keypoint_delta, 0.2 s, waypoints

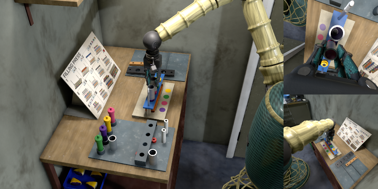R 25 975 1216, 1 100 -1, -97 1 25, 33. Camera 1140, -2 66 75, 100 3 0

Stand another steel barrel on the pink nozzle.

R501509500493501500503500498
